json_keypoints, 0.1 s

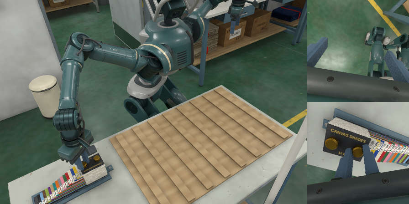R 32 -694 898, -2 -1 -100, 6 -100 1, 20. L 273 359 1013, 0 1 -100, 1 -100 -1, 110. Base. Camera 518 -1000 1570, -40 66 -63, 88 47 -6
{"right": {"points": [34.7, -693.2, 1018.3, 30.7, -673.8, 898.2, 33.1, -714.2, 898.4]}, "left": {"points": [272.9, 358.1, 1133.4, 274.0, 294.0, 1012.9, 272.9, 424.0, 1013.9]}, "base": [0.0, 0.0, 0.000]}

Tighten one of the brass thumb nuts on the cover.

{"right": {"points": [34.3, -692.4, 1019.6, 36.3, -685.1, 899.4, 27.5, -703.0, 899.8]}, "left": {"points": [272.8, 358.3, 1133.8, 273.9, 294.2, 1013.4, 272.9, 424.2, 1014.3]}, "base": [0.0, -0.1, 0.000]}
